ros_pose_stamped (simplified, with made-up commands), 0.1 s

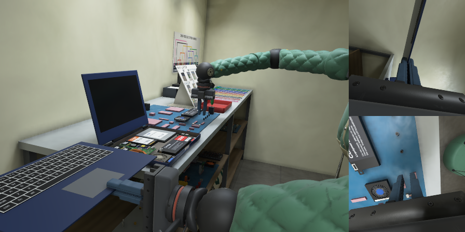R 736 -267 57, 0 -1 -100, -100 0 0, 15. L 654 613 88, 100 0 0, 0 0 100, 3. Base. Camera 391 999 343, 35 -91 -23, -93 -37 6
right_pose: {position: {x: 0.7358, y: -0.2669, z: 0.0566}, orientation: {x: 0.708, y: -0.706, z: 0.002, w: 0.005}}
right_gripper: {position: 0.0153}
left_pose: {position: {x: 0.6542, y: 0.6135, z: 0.0884}, orientation: {x: 0.500, y: 0.502, z: 0.499, w: 0.499}}
left_gripper: {position: 0.0026}
base: {forward: 0.0000, left: 0.0000, turn_left: 0.000}

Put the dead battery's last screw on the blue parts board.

right_pose: {position: {x: 0.7356, y: -0.1996, z: 0.0564}, orientation: {x: 0.708, y: -0.706, z: -0.001, w: 0.001}}
left_pose: {position: {x: 0.6540, y: 0.6131, z: 0.0895}, orientation: {x: 0.498, y: 0.499, z: 0.501, w: 0.502}}
left_gripper: {position: 0.0000}
base: {forward: 0.0000, left: 0.0000, turn_left: 0.001}
